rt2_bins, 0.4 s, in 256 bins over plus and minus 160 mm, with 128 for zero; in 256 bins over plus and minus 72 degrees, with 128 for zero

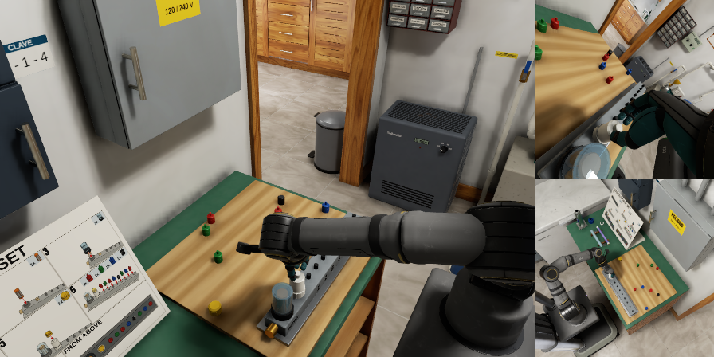R 403 120 942, 0 0 -100, 15 -99 0, 21, tips 12 22 104, 18 56 105, 3 57 105. Base. Camera 113 639 1579, 47 -68 -57, -83 -55 -2

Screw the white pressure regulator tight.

0 127 129 129 128 128 213 188 128 128 128 128 128 128 128 128 128 128 128 128
